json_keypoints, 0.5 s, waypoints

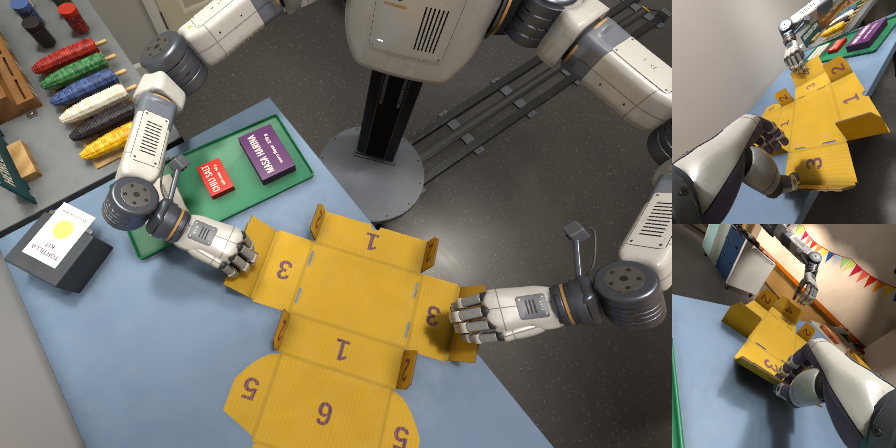R 615 -201 859, 2 31 -95, 4 95 31, 0, tips 15 38 124, 21 52 126, 4 53 125, -13 52 122, -28 49 109. L 617 232 916, 8 -21 -97, -35 91 -22, 45, tips 15 -17 124, 21 -77 125, 4 -77 125, -12 -77 122, -28 -80 109. Base. Camera 766 -9 1537, -36 -5 -93, -26 96 5
{"right": {"points": [613.1, -238.8, 973.0, 614.8, -210.8, 855.9, 615.7, -191.8, 862.2], "thumb": [15.2, 38.4, 124.4], "index": [20.9, 52.2, 125.6], "middle": [3.7, 52.9, 125.1], "ring": [-13.1, 51.8, 121.8], "little": [-28.0, 48.7, 109.0]}, "left": {"points": [607.2, 257.2, 1032.6, 605.5, 261.6, 908.3, 628.2, 202.5, 922.9], "thumb": [15.4, -16.7, 124.2], "index": [20.8, -76.7, 125.4], "middle": [3.6, -76.5, 124.8], "ring": [-12.3, -77.4, 121.5], "little": [-27.6, -79.6, 109.4]}, "base": [0.0, 0.0, 0.000]}

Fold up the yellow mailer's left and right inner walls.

{"right": {"points": [613.8, -238.4, 972.4, 615.1, -210.8, 855.2, 616.0, -191.8, 861.4], "thumb": [17.2, 56.9, 117.4], "index": [20.2, 43.6, 122.2], "middle": [4.0, 49.6, 123.8], "ring": [-12.5, 48.4, 120.4], "little": [-27.8, 48.0, 108.7]}, "left": {"points": [626.3, 269.8, 980.7, 625.5, 271.8, 857.2, 646.3, 218.2, 870.2], "thumb": [15.2, -16.2, 124.3], "index": [20.7, -76.8, 125.3], "middle": [3.7, -76.0, 125.5], "ring": [-12.8, -77.8, 121.3], "little": [-27.0, -79.9, 109.5]}, "base": [0.0, 0.1, 0.000]}
